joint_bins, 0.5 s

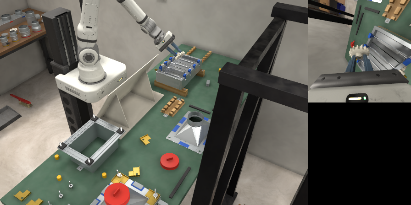R joints -47 7 136 65 -20 32, 446 317 224, 69 29 -66, -53 -42 -74, 22. Torso joints 532. Base. Camera 1162 -929 1051, -44 63 -64, 82 57 -1

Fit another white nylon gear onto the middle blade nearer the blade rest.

68 132 147 165 78 74 1 128 128 128 128
